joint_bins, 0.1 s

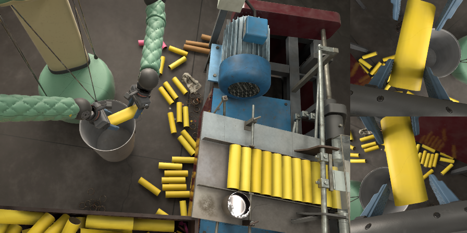R joints 87 7 -135 97 56 -18 -164, 626 175 771, 6 49 -87, 98 13 14, 78. L joints 0 36 -15 112 53 -78 120, 611 279 778, 18 -43 -89, -98 -13 -14, 59. Torso joints 817. Camera 1121 190 1954, -33 21 -92, 35 93 9

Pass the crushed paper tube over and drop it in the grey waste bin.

127 128 128 127 128 128 128 181 128 128 128 128 128 128 128 130 129
